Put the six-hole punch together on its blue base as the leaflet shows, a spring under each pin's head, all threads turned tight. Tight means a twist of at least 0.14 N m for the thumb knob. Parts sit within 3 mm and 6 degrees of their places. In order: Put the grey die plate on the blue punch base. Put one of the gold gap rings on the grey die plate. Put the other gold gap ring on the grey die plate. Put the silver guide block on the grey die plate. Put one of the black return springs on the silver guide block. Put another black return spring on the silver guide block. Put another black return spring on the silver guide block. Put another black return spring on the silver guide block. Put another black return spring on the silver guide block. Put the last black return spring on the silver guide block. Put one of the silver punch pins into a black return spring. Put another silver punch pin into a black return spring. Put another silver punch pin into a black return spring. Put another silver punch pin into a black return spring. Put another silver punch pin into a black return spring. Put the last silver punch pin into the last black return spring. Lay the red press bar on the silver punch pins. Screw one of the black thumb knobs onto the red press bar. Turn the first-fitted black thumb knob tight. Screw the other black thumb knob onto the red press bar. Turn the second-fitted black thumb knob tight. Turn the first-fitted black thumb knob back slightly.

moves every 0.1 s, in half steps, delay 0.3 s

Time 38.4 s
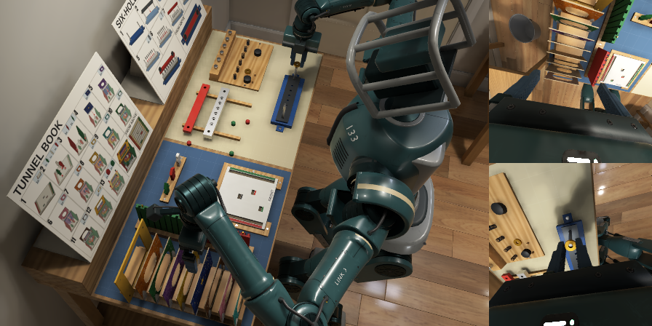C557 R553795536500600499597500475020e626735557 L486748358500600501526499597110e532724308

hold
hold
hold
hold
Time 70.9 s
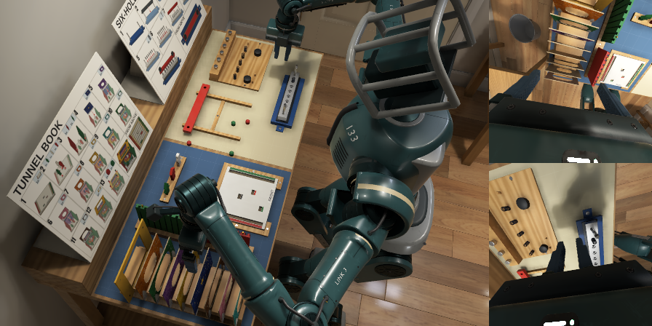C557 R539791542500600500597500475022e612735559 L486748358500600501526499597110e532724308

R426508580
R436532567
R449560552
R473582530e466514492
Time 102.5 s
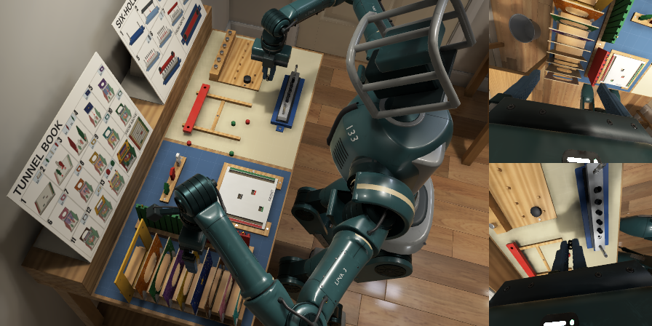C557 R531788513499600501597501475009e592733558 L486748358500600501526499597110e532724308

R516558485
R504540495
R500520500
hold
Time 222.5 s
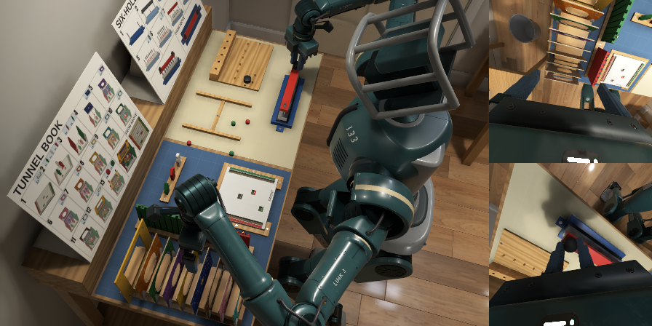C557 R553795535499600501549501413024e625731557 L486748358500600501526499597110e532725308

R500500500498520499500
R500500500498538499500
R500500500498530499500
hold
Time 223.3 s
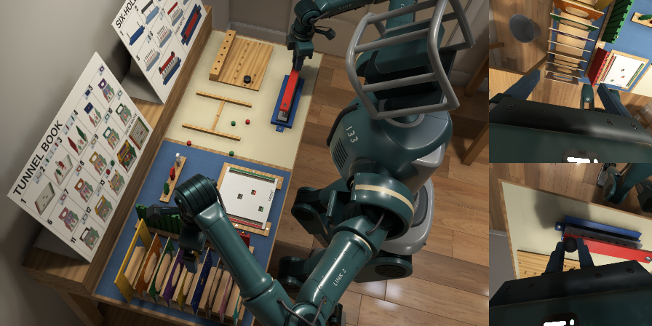C557 R553795535500600501520501402024e625731557 L486748358500600501526499597110e532725308

R500500500498540499500
R500500500498530499500
hold
hold
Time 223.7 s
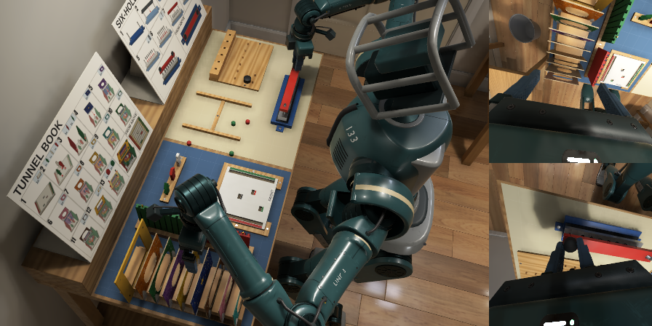C557 R553795535500600500510500400024e625731557 L486748358500600501526499597110e532725308

R500500500500522500500
R500500500498540499500
R500500500497532500500
hold
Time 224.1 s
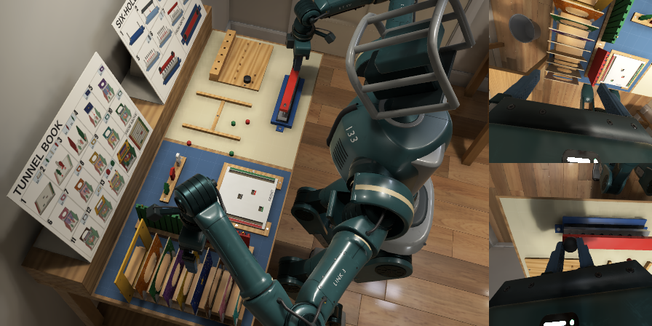C557 R553795535500600500501500400024e625731557 L486748358500600501526499597110e532725308

hold
R500500500500532500500
R500500500498566499500
R500500500498582499500
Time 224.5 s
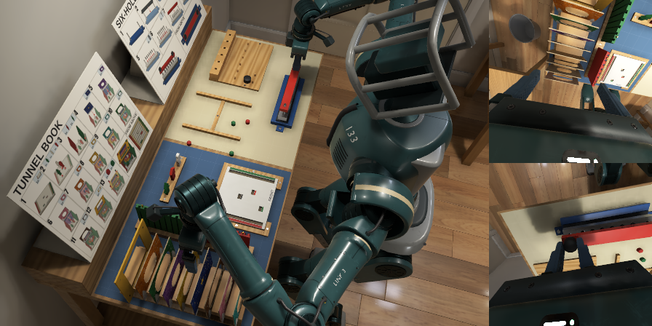C557 R553795535500600500481500402024e625731557 L486748358500600501526499597110e532725308

R500500500498576499500
R500500500500548500500
R500500500500518500500
hold
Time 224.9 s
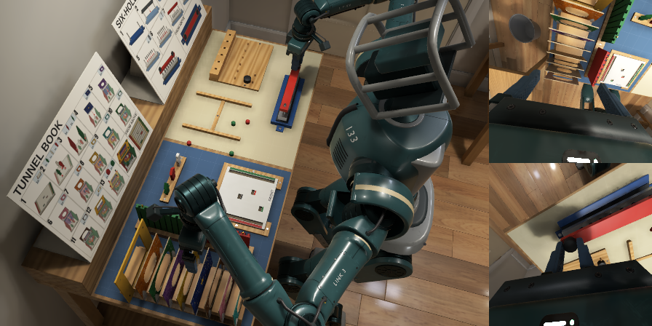C557 R553795535500600500446500416024e625731557 L486748358500600501526499597110e532725308

hold
R500500500500534500500
R500500500500566500500
R500500500500580500500
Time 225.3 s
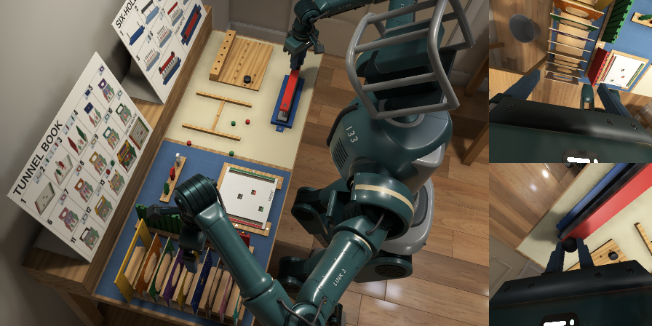C557 R553795535500600500430500429024e625731557 L486748358500600501526499597110e532725308

R500500500498576499500
R500500500498550499500
hold
R500500500500502500500
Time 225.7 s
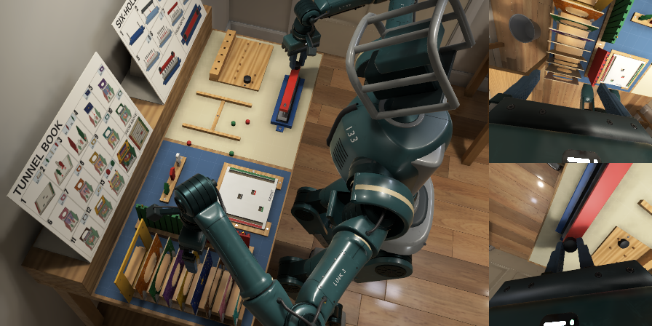C557 R553795535500600500406500466024e625731557 L486748358500600501526499597110e532725308

hold
R500500500500504500500
R500500500500532500500
R500500500500564500500
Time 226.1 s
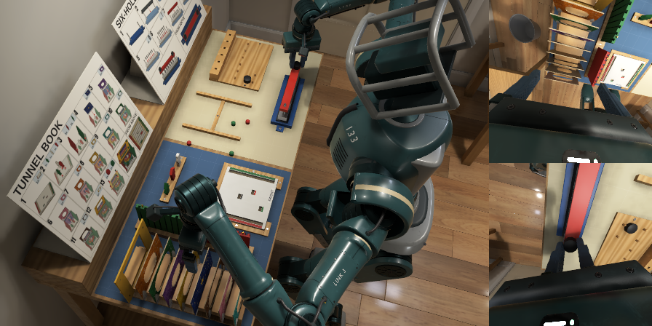C557 R553795535500600500402500481024e625731557 L486748358500600501526499597110e532725308

R500502500498580499500
R500502500498576499500
R500502500498548499500
R500502500500518500500
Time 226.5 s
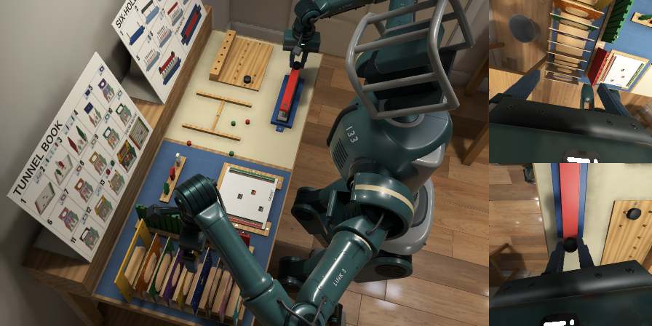C557 R553795535500600500401500511024e625731557 L486748358500600501526499597110e532725308

hold
hold
R500502500498532499500e500510503
R500502500498566499500
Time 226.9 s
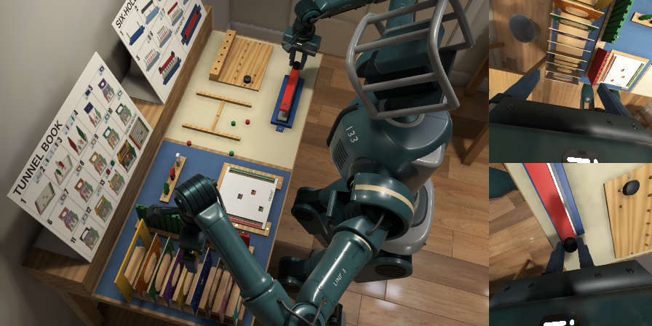C557 R553795535500600500408499539024e625730557 L486748358500600501526499597110e532725308

R500502500498580499500
R500502500498576499500
R500502500498548499500
R500502500498518499500
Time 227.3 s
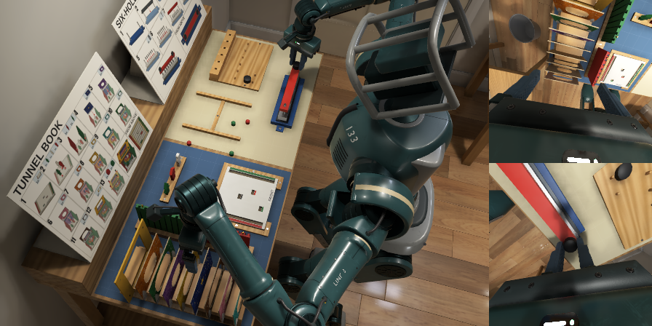C557 R553795535499600501428499570024e625731557 L486748358500600501526499597110e532725308

R500502500498504499500
hold
hold
R500502500498500499510
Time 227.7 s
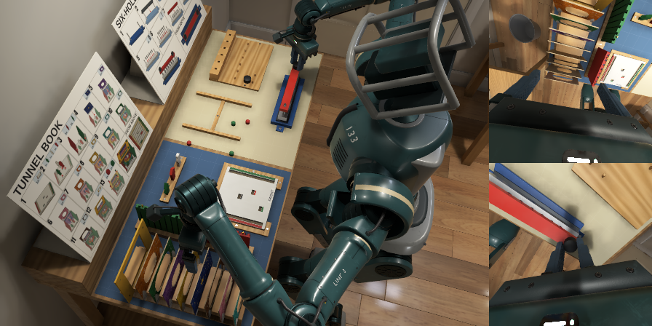C557 R553795535499600501445499584024e625731557 L486748358500600501526499597110e532725308

R500502500498498499508
hold
hold
R500498500500492500500
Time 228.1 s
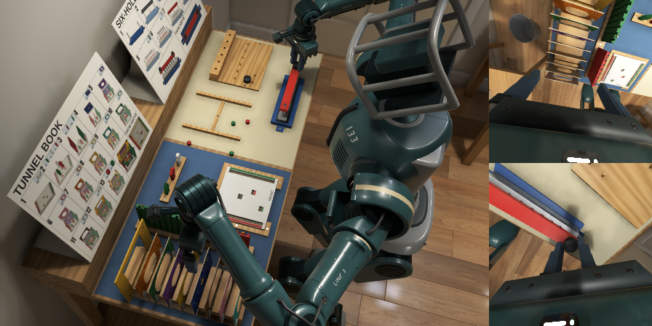C557 R553796535500600500445500584032e625732557 L486748358500600501526499597110e532725308

R500498500500452500500
R500500500502408501500
R500500500502386501500
R500500500502380501500
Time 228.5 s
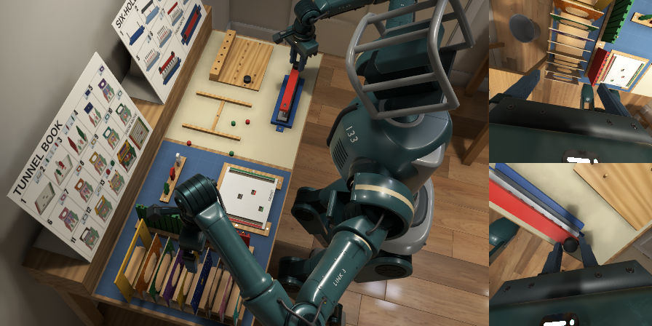C557 R553795535500600500440500580032e625732557 L486748358500600501526499597110e532725308

R500500500500380500500
R500500500500378500500
R500500500502378501500
R500500500502378501500
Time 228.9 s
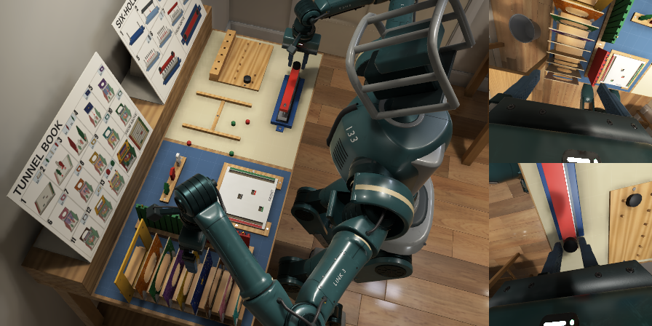C557 R553795535500600500400500501032e625731557 L486748358500600501526499597110e532725308

R500500500502380501500
R500500500502380501500
R500500500502380501500
R500500500500378500500
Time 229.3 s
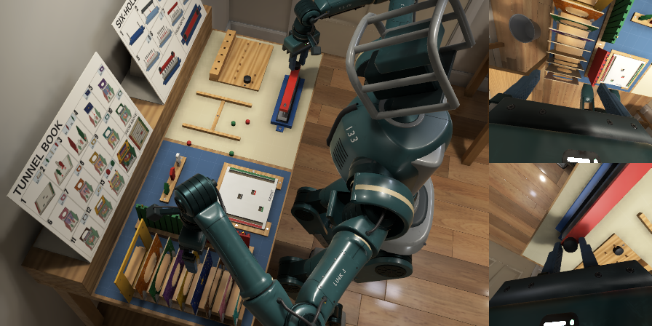C557 R553795535500600500428500431032e625731557 L486748358500600501526499597110e531725308

R500500500500378500500
R500500500502388501500
R500500500502428501500
R500500500500472500500
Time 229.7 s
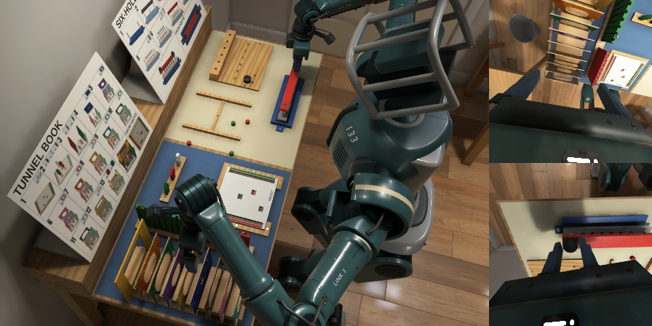C557 R553795535500600500506500400032e625731557 L486748358500600501526499597110e532725308

hold
hold
R500500500500500500467
hold
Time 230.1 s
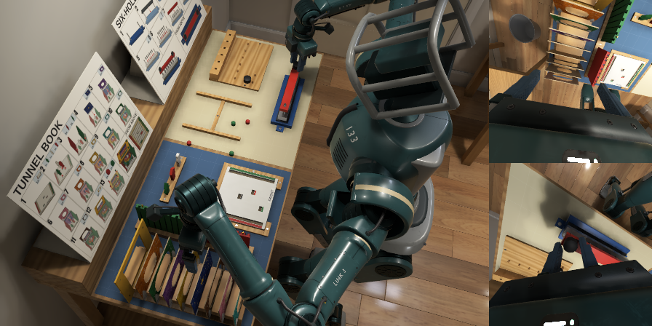C557 R553795535500600500547500412032e625731557 L486748358500600501526499597110e532725308

hold
hold
R500500500500506500500
R500500500500536500500
R500500500500570500500
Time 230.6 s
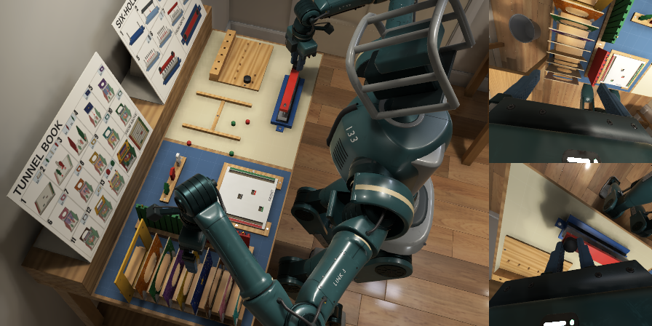C557 R553795535500600500548500412025e625731557 L486748358500600501526499597110e532725308

R500500500498588499500
R500500500498590499500
R500500500498588499500
R500500500497584500500e502506501
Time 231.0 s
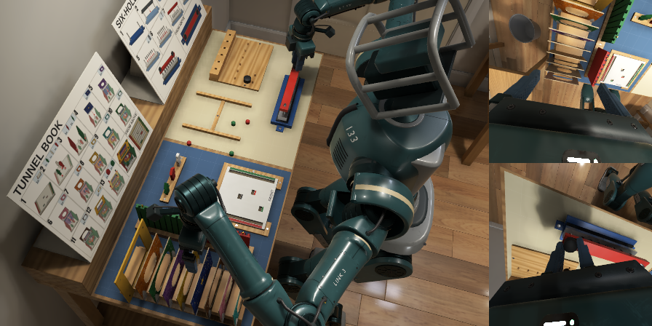C557 R553795535500600500524500403025e625731557 L486748358500600501526499597110e532725308

R500500500497554500500
R500500500497522500500
hold
hold
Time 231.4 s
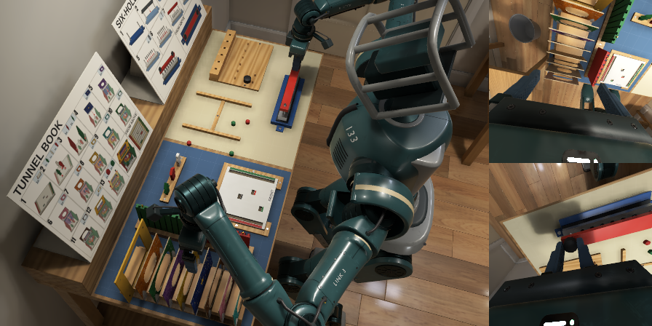C557 R553795535500600500457500410025e625732557 L486748358500600501526499597110e532725308

R500500500500500500510
R500500500500500500508
hold
hold
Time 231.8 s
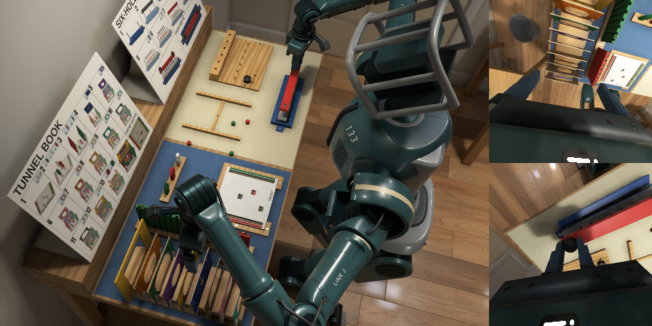C557 R553795535500600500453500412025e625732557 L486748358500600501526499597110e532725308

R500500500499506502500
R500500500499542502500
R500500500498584499500
R500500500498604499500
